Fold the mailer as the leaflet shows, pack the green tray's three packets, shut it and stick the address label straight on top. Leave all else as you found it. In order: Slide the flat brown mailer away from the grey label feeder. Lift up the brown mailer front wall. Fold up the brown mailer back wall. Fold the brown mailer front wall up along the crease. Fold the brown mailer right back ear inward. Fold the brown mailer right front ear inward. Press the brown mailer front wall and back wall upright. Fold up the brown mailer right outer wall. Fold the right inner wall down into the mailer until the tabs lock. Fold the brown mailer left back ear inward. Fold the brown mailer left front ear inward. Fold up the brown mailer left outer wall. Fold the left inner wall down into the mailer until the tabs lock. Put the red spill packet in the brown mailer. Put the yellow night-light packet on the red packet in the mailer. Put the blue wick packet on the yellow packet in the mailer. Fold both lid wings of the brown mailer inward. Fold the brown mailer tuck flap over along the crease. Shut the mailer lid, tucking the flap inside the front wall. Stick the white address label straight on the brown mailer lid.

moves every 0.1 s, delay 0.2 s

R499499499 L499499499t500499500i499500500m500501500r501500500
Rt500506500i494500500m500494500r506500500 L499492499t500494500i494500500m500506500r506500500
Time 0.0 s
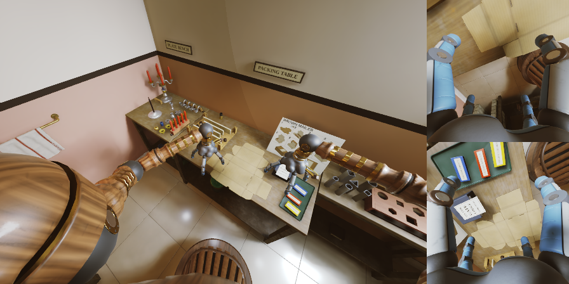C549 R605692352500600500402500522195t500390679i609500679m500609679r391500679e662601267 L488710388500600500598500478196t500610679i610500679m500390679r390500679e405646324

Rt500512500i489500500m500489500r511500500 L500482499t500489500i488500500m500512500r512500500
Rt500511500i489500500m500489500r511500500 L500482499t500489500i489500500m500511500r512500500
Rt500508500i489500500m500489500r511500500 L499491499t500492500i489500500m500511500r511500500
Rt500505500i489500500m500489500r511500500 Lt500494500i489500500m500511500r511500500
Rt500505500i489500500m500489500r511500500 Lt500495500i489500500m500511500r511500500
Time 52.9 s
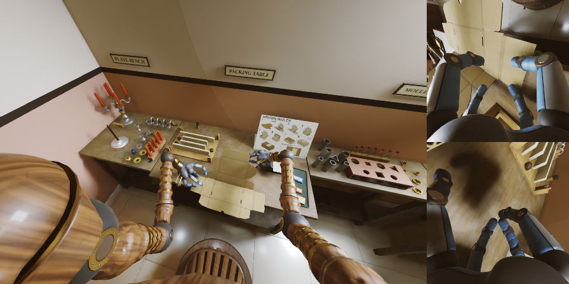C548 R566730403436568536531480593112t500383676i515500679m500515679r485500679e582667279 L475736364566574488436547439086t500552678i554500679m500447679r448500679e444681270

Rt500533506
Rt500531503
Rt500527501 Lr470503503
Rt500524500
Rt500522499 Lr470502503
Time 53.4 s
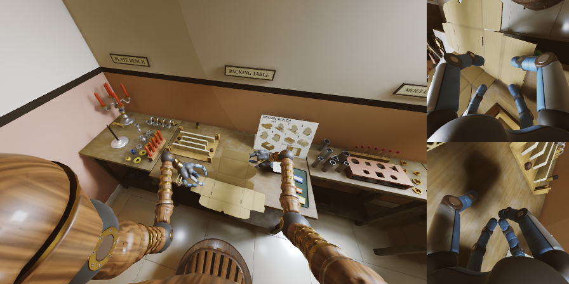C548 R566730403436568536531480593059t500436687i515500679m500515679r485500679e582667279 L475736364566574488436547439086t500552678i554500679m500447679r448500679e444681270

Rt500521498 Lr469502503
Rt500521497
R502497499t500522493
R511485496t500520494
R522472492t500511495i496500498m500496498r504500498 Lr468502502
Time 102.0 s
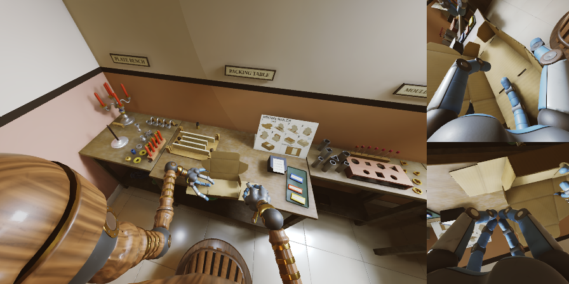C548 R555711337492567574448434555010t500485679i515500679m500515679r485500679e577673183 L493736355587546484479506402153t500591684i535500679m500419682r476503682e443681265

hold
Lt500508495r503496498
Lt500508495
Lt500508494
Lt500504494m500506500
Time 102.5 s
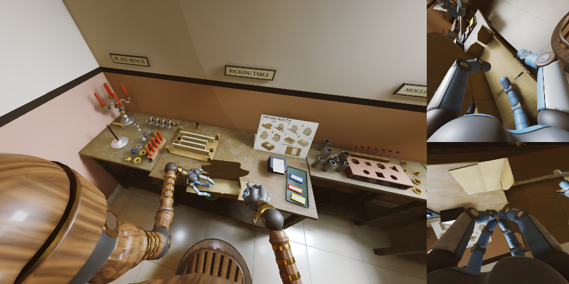C548 R555711337492567574448434555010t500485679i515500679m500515679r485500679e577673183 L493736355588546485479507402135t500577682i535500679m501422682r480500679e444681264

Lt500496495m500508500r499500500
Lt500481496m500509500
L501499499500501500500
L503500499500503500500t500488505
L506500499500505499500t500493505m500511500r498501501
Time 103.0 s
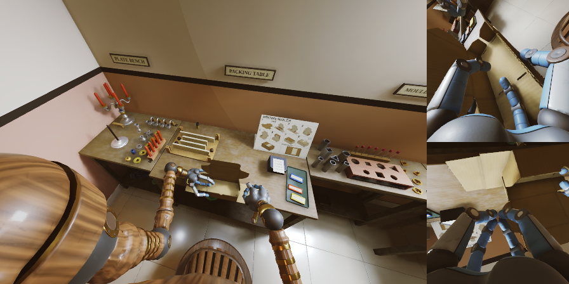C548 R555711337492567574448434555010t500485679i515500679m500515679r485500679e577673183 L493736355587546484479507403129t500572675i535500679m501424682r481499678e444681265

L507500499499506499500m500513500r498502502
L506499498499505500500r499501501
hold
L501499499500501500500m499512500r501499499
hold
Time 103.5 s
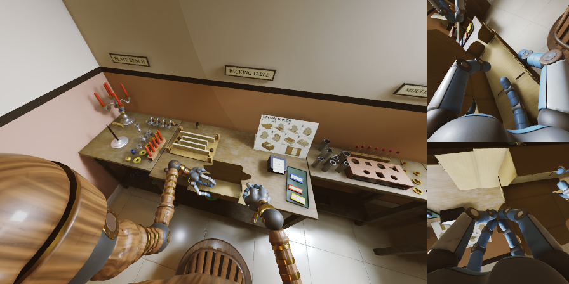C548 R555711337492567574448434555010t500485679i515500679m500515679r485500679e577673183 L496736354586545477471507404129t500571681i535500679m501423682r479501680e442681269

hold
R500500518500502498500
R500500536500503496500
R503499542500501499500
R507499538500498504500
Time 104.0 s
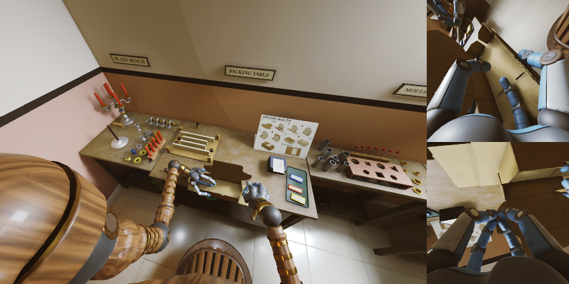C548 R555712346496567574448435556010t500485679i515500679m500515679r485500679e574676191 L496736354586545477471507405129t500571681i535500679m501423682r480500679e442681270

R510499534499496508500
R510499532498496511500
R507498530498495512500
R504498524498495511500
R502499501500499503500
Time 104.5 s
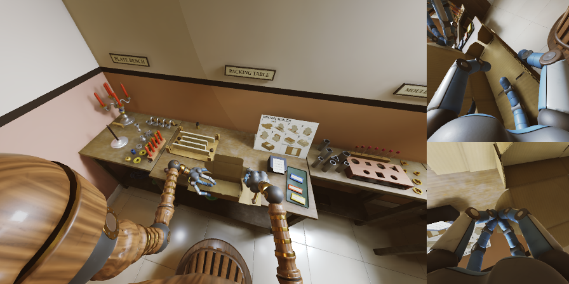C548 R558712364481567571455429554008t500485679i515500679m501513678r486499679e570681211 L496735354586545478472507404133t500571681i535500679m499420682r480500679e442681268

R500499475502503494500m498504502
R499499462502503492500
R498499461502502495500m499504502
R498500463
R499501466m500501500
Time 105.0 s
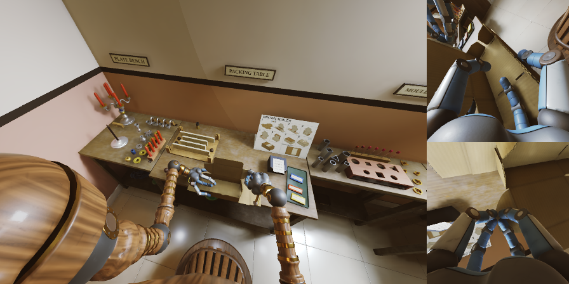C548 R559711354484567573453430554011t500485679i515500679m499515679r485500679e573679200 L496735354586545478472507404129t500571681i535500679m500423682r480500679e442681269

R499500479m501499499
Rm501498499
hold
hold
R503502487494501505500t500497500i503500499m500503500r497500500
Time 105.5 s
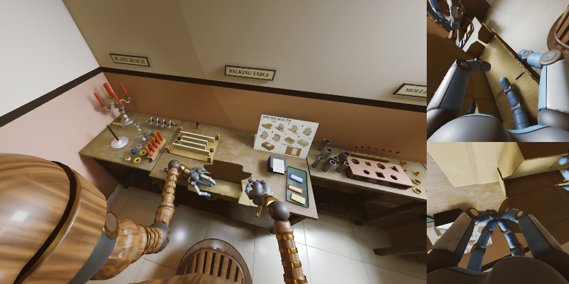C548 R559711345485567573453430554010t500485679i515500679m500515679r485500679e575676190 L496736354586545477471507405129t500571681i535500679m501423682r480500679e442681269

R507505474489503511500t500492500i508500499m500508500r492500500
R509506470487503513500i507500500
R509507470486503513500e503499497
R509507471486503513500
R509508471486503514500
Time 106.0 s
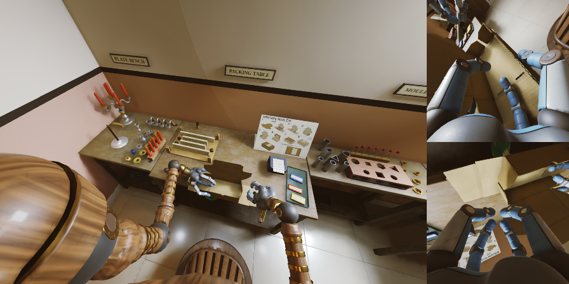C548 R562714333475576561467435568025t500477679i522500679m500522679r478500679e575674187 L496736354586545477471507405129t500571681i535500679m501423682r480500679e442681269

R510511469488502515500
R510517468491502516500
R509527468498502517500
R508535470504501517500
R509538471508501516500
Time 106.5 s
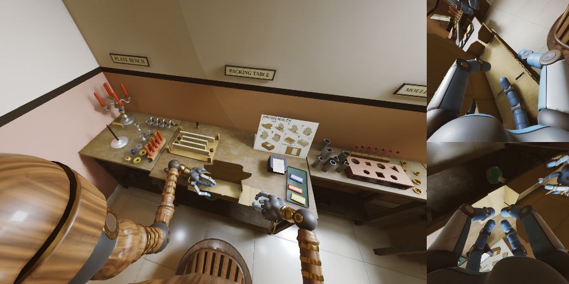C548 R566723316456575549488441580026t500477679i522500679m500523679r477500679e575672180 L496735354586545477471507405129t500571681i535500679m501423682r480500679e442681269

R508539474511502515500
R506536482511505515500
R503531491509507515500
R499525500508508514500
R497522506507510514500
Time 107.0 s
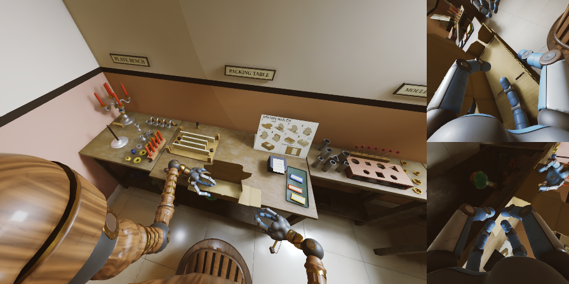C548 R570742306440550563513428569026t500477679i522500679m500523679r477500679e571669174 L496735354586545477471507405129t500571681i535500679m501423682r480500679e442681269

R497521509507511514500
R496520510507510514500
R496519510506510514500
R496518509506510513500
R498511505504506508500
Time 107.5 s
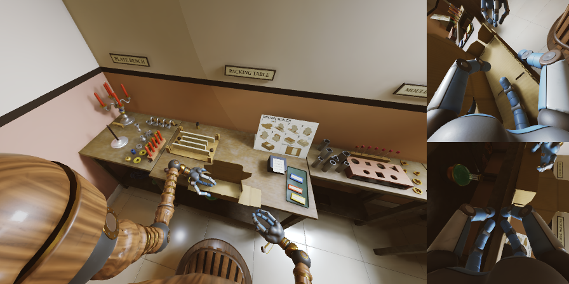C548 R568753312444524579545429553026t500477679i522500679m500523679r477500679e564674185 L496735354586545477471507405129t500571681i535500679m501423682r480500679e442681269

hold
hold
R499500499
R500499501
R501497509501500500500
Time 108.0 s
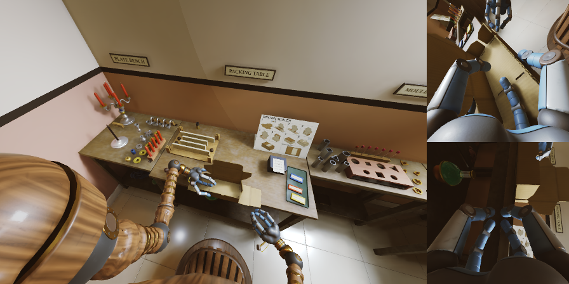C548 R568756313447517583553430548026t500477679i522500679m500523679r477500679e562676189 L496735354586545477471507405129t500571681i535500679m501423682r480500679e442681269

R503495516502500501500
R502489517
R501482513501500501500
R498472508501499500500
R495466505500497499500m500502501e504495484
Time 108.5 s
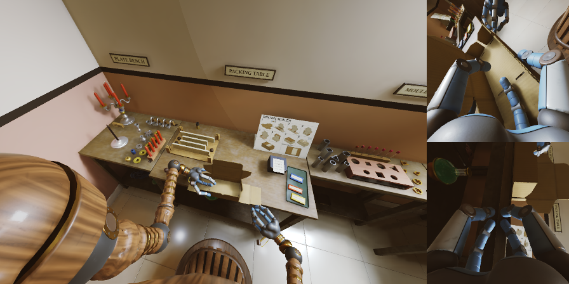C548 R568751320447515583554430547024t500477679i522500679m500521678r477500679e563677191 L496735354586545478472507404130t500571681i535500679m500422682r480500679e442681268

R491464506497491498500m500503502
R489466511496486497500m500505503
R488472516496483496500m501506503
R488479518496482496500r500501500
R488483521497481496500m501500500
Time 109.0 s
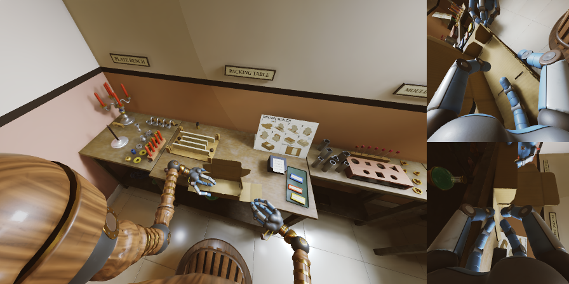C548 R564734325433522571541431559026t500477679i522500679m500523679r477498679e568676190 L496735355587545479473507404133t500572681i535500679m500420682r480500679e442681268

R489485522497481496500m500499499r501503500 Lm498516501
R487487521499482495500r501504500
R485490520501483493500 Lt500493500m501521501
R484493518502483491500t500501500r501504500 Lt500494501
R484494516504484490500 Lt500493501
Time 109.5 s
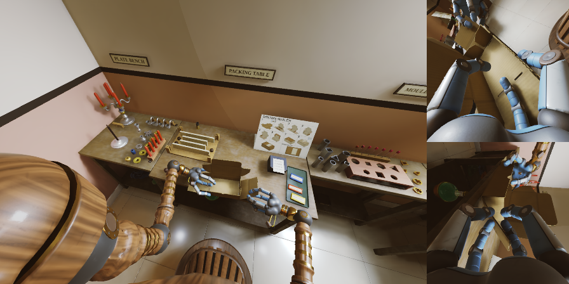C548 R557727334416532545512430571027t500477679i522500679m500523679r477499679e572681211 L496735355587545479473507404131t500570681i535500679m497420682r480500679e442681268

R483496514505486489500 Lm504516501
R483498512504488487500
R484499510501493484500r498502500 Lt500494500m505517501
R485499507498499483500r499499500
R487499504497502483500t500502499m498499500r499498500
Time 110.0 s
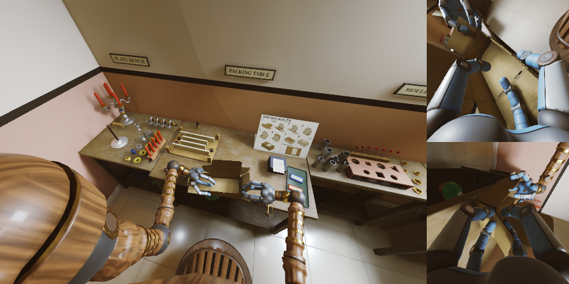C548 R549726340418550528479428566028t500476680i522500679m501523679r478502679e570682223 L495735355587545480474507404131t500569682i535500679m497419682r480500679e442681267

R489499502496503483500t500503499
R491499501496503483500
R492500502496503483500t500503499
R494501502497503486500
R495503501498502491500
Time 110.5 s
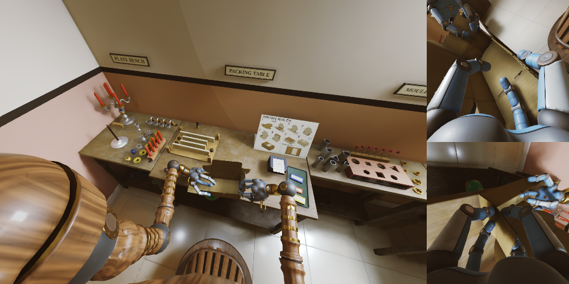C548 R546726341440576527460443572027t500476679i522500679m500523679r477500679e571682220 L495735354586545478472507404131t500570683i535500679m498420682r480500679e442681268

R499506500499500502500t500504498
R501508500501498513500m501500500
R503510501503498519500
R503510501503498519500
R500507500502498512500t500501500m499500500
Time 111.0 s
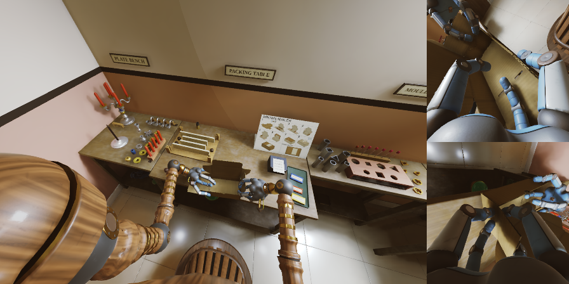C548 R546728342435571526464441572024t500479678i522500679m501523679r477500679e570682222 L495735354586546477471507404131t500570683i535500679m498420682r480500679e442681269

R498504500t500500501
Rt500499501
Rm497498499
Rt500498501i500499499
R497503499499501501500m496498499
R495503495499503501500
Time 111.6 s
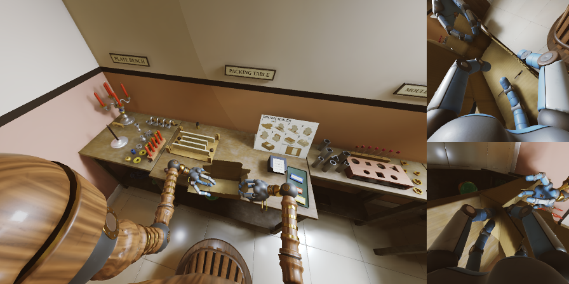C548 R547729342428564526468436570025t500479678i523501679m502524679r477500679e570682223 L495735354586546477471507404131t500571683i535500679m498420682r480500679e442681269

R494503491499505501500t500497502i499499500m495498500
R493503489500505501500
R493503488500506501500t500496502m495497499
R494503488499506502500i498498500m495497499e508497478
R494503489499505502500t500495502
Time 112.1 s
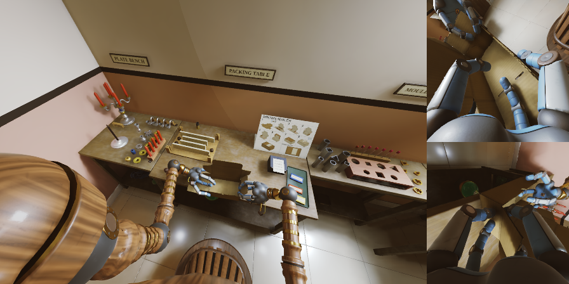C548 R545729339430565532474436573025t500479678i523500679m501524680r477500679e572681214 L495735354586546477471506405130t500571683i535500679m499421683r480500679e442681269

R495503493500503501500m495497498
Rt500496502
Ri499499499m495497498
hold
R499503498499500502500t500493502i503499499m495499498r497500500
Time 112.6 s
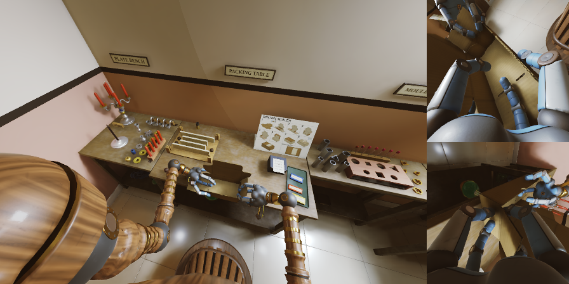C548 R544729336432564535478436574026t500478678i522500679m500524679r477500679e574680209 L495735354586546476470506405130t500571682i535500679m500422683r480500679e441681269

R504500498500494503500t500487502i508500499m495504498r493500500 Lm500514500
R510498498501489505500t500487502i508500500m495505499
R516501496501491506500t500491501i505501501m498506501
R521507493501496505500t500502499m502504501
R521511489501499504500t500505498m504502501
R519511485503500504500t500506499m504501501
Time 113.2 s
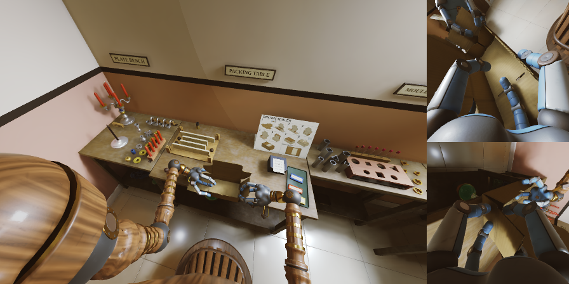C549 R550729335424559527473434570045t500464681i530500679m495529678r470500679e573681216 L496735354586545476471506405130t500571683i535500679m500423683r480500679e442681269

R512508476507503502500
R504506468512506500500t500501500
R500504465515508499500
R499503466516508499500
R498504469517508499500
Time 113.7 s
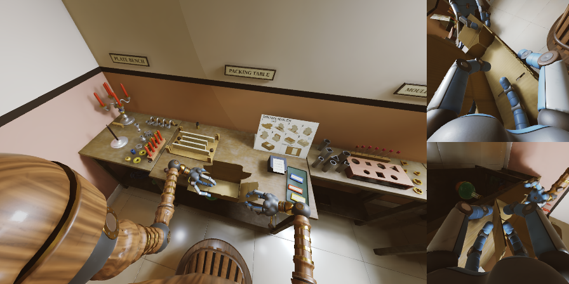C549 R556734323424552539479424561040t500470679i530500679m500530679r470500679e575677196 L496735354586545477471506405130t500571683i535500679m500423683r480500679e442681268

R497506473517508499500
R497506474516509499500
R498506475515508499500
R499504484510505499500
Re499497495
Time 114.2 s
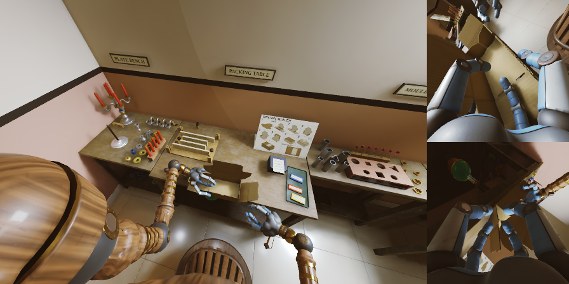C548 R556736309433538564485409538041t500470679i530500679m500530679r470500679e569669173 L496735354586545477471506405130t500571683i535500679m500423683r480500679e442681269

hold
hold
R506499501494501506500t500503500i497500500m500497500r502500500
R511498504489503512500t500506500i495500500m500495500r505500500
R513499506488503514500i495500500m500495500
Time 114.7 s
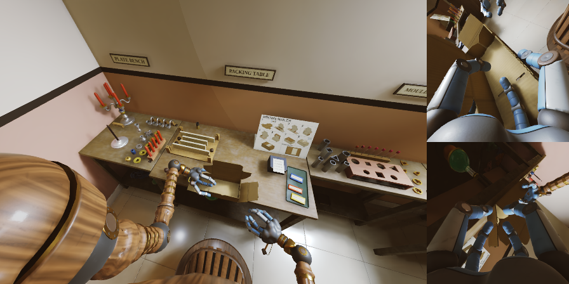C548 R557737307435534568487407534040t500470679i530500679m500530679r470500679e569668172 L496736354586545477471506405130t500571683i535500679m500423683r480500679e442681269

R513499506488503513500t500504500i495500500m500495500r505500500
R513499506487503513500t500504498i495500498m500495498r504500498
R513499506488503513500t500509496i488500494m500488494r512500494
R512499507488502513500t500500501i499500500m500499500r501500500
R512499510488501513500t500497502i503500502
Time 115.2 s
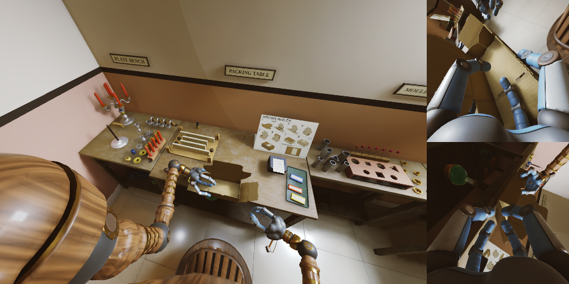C548 R564736311430533563513418556024t500478678i522500678m500522678r477500678e573672180 L496736354586545477471506405130t500571683i535500679m500423683r480500679e442681269

R511499520491498510500m500505503
R509499530495495507500
R505499535498493504500
R501497536500491502500
R492492530501491500500
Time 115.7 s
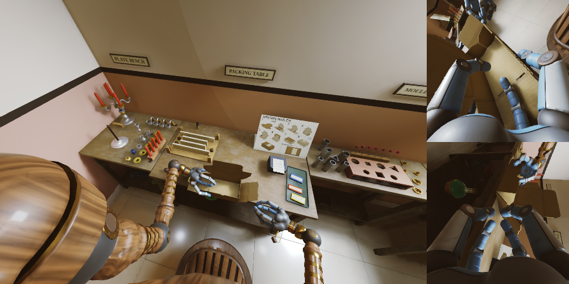C548 R569736322422529556525432569025t500477679i523500679m500522679r478500678e575679202 L496736354586546477471507405130t500571683i535500679m500423683r480500679e441681269

R483487524501491499500
R478483518500490497500
R474480515500489495500
R473483514502488492500
R474488513505488490500
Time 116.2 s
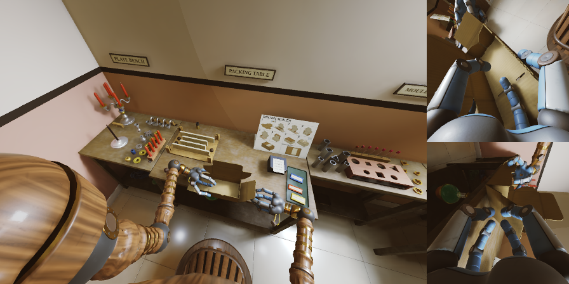C548 R561730335413529541511432572026t500477679i523500679m500522679r478500678e572682220 L496736354586545477471506405130t500571683i535500679m500423683r480500679e442681269

R477492512507488488500
R480494510507489488500
R488497505505494493500
R495498501502498498500
Ri501501501
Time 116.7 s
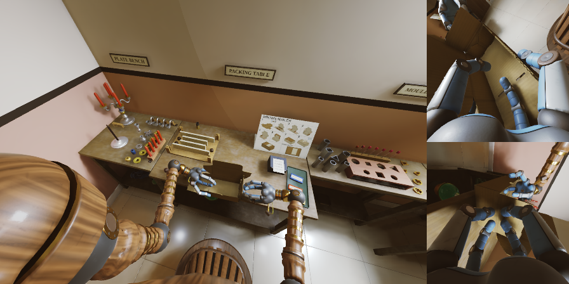C549 R549726341413543526482425564026t500477679i522499678m500522679r478500678e570682227 L496736354586545477471506405130t500571683i535500679m499423683r480500679e442681268

hold
R499500499500501499500
R495499501498502492500
R490499502497502485500
R488499503496502482500i503501502
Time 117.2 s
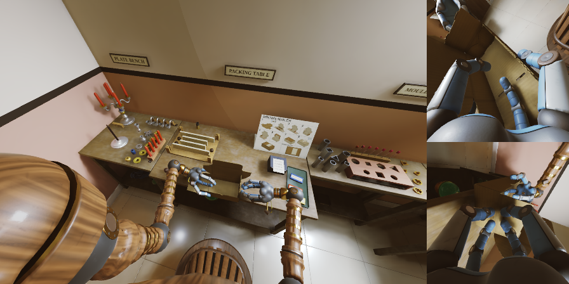C549 R549726341415545526480426564026t500477679i522500678m500522679r478500678e570682226 L496736354586545477471506405130t500571683i535500679m499423683r480500679e442681269

R487500503496503481500
R490500502496504481500i505501503m501502501
R492501501496504482500i506501504e505500496
R493503502497503484500i507501505
R494505502498502488500i508501505
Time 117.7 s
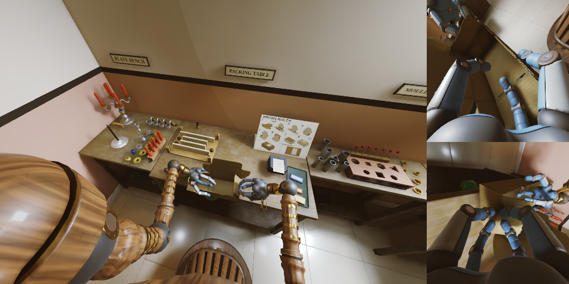C548 R545725342436572525461441570026t500477679i519500677m500522679r478500678e572682222 L495735355586546477471507404130t500571683i535500679m498422683r480500679e442681269

R497510502499501500500i509500505
R501513502501499512500i509500505m499500500
R503515502502498517500i510499506
R503515501502498517500i509496505
R501511501502499510500i507495504
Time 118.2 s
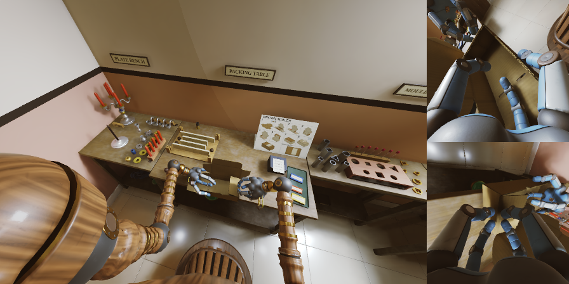C548 R545727343436573524461442572026t500477679i522505678m500523679r478500678e572682225 L495735355586546478471507404130t500571683i535500679m498422683r480500679e442681269

R499507500501500503500i504494502
Ri501493501
R498505498i499493500
Ri498492499m497499500 Lt500518498m500489500
Ri497491499 Lt500522498m500492501
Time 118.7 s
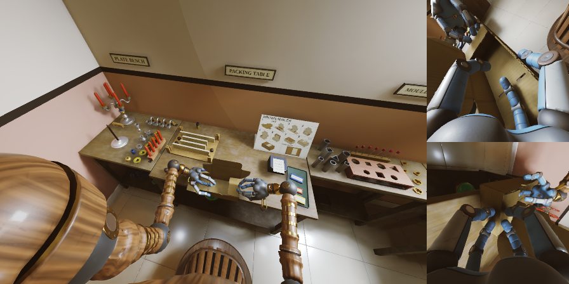C548 R546729344426562524469436570026t500477679i528507681m502523679r478500678e571682226 L495735354586546478471507404130t500571683i535500679m498422683r480500679e442681269

Ri496490499 Lt500523497m500491500
Ri495489498 Lt500511499m501489499
Ri494489498m497499500 Lt500506501m501487498
Ri494488498 Lt500504501m502487497
Ri494487498 Lt500505500m502486496
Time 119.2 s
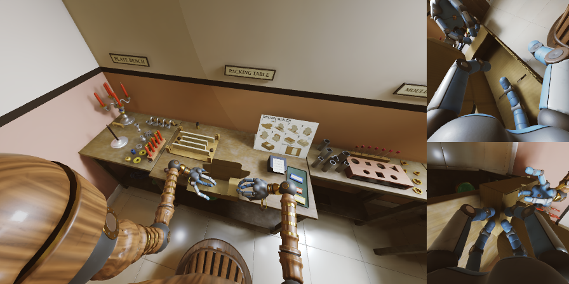C548 R545729344426562524469436570026t500477679i527505680m501523679r478500678e571682226 L496735354586545477471507405169t500597680i535500679m498409683r480500679e442681269

Ri493486497m497500500r500500501 Lt500508499
Ri493485497 Lt500508499m500493499
Ri492485496m498500500 Lt500508499m500496500
Ri491484496 Lt500508498
Ri491484495r499500501 Lt500506498m500499500
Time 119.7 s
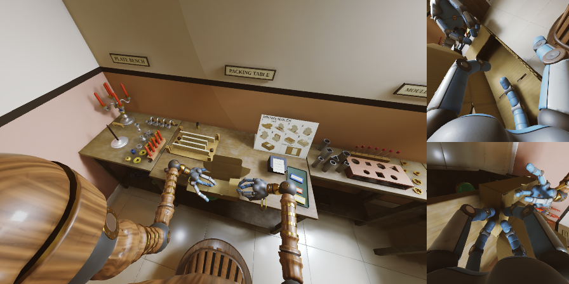C548 R545729344426562524469436570026t500477679i526504680m499523679r478500679e571682226 L496735354586545477471507405196t500608680i535500679m500392679r480500679e442681269

Ri490484495m500499500
Ri490484494
Ri489483494r499501500
Rm501499500
Ri488484494 L498499499
